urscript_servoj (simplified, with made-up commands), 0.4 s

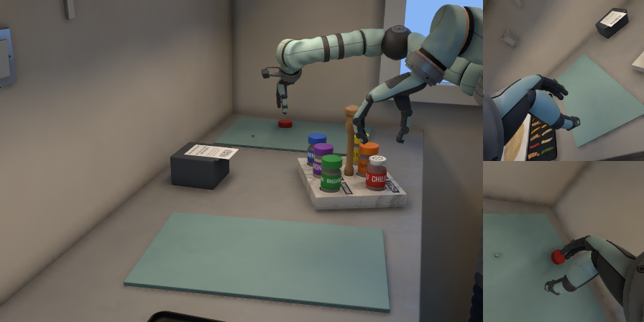R joints 107 87 -105 62 109 -103 128, 537 -639 91, -1 1 -100, -14 -99 -1, 58, tips 13 4 104, 20 75 105, 5 74 105. L joints 117 64 -71 97 113 -92 75, 583 119 239, 1 -1 -100, -97 26 -1, 47, tips 13 -10 104, 20 -69 105, 6 -69 106. Torso joints 158. Base. Camera 999 957 530, -19 -92 -35, -98 21 -1
right: servoj([1.8655, 1.5119, -1.8256, 1.0853, 1.8947, -1.7976, 2.2338])
right: rq_move(71)
right: set_thumb([0.013, 0.004, 0.104])
right: set_index([0.020, 0.075, 0.105])
right: set_middle([0.005, 0.074, 0.105])
left: servoj([2.0502, 1.1205, -1.2347, 1.6925, 1.9731, -1.5989, 1.3010])
left: rq_move(107)
left: set_thumb([0.013, -0.010, 0.104])
left: set_index([0.020, -0.069, 0.105])
left: set_middle([0.006, -0.069, 0.106])
set_torso([0.158])
set_base([0.000, 0.000, 0.0000])

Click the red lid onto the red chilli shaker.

right: servoj([1.7206, 1.5433, -1.8010, 0.9463, 1.8330, -1.5881, 2.0175])
right: rq_move(70)
left: servoj([2.0493, 1.1213, -1.2345, 1.6920, 1.9731, -1.5985, 1.2996])
left: set_index([0.020, -0.068, 0.105])
left: set_middle([0.006, -0.070, 0.106])
set_base([0.000, 0.000, 0.0002])
